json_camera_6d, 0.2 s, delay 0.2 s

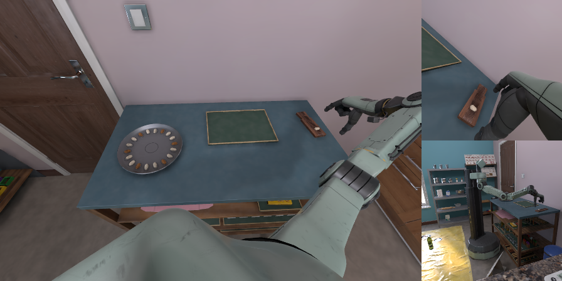R 565 -93 718, -4 48 88, -20 -86 46, 74, tips 20 -6 149, 20 121 149, 8 53 90, -14 49 80. Base. Camera 1412, 0 -65 -76
{"arm": {"position": [0.565, -0.093, 0.718], "rotation": [-0.979, 0.161, -0.128, -0.203, -0.864, 0.461], "gripper": 0.074, "thumb": [0.020, -0.006, 0.149], "index": [0.020, 0.121, 0.149], "middle": [0.008, 0.053, 0.090], "ring": [-0.014, 0.049, 0.080]}, "base": [0.000, 0.000, 0.000]}

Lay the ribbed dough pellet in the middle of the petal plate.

{"arm": {"position": [0.562, -0.098, 0.737], "rotation": [-0.979, 0.183, -0.092, -0.203, -0.819, 0.537], "gripper": 0.050, "thumb": [0.019, 0.011, 0.148], "index": [0.019, 0.104, 0.150], "middle": [0.008, 0.053, 0.090], "ring": [-0.014, 0.049, 0.080]}, "base": [0.000, 0.000, 0.000]}
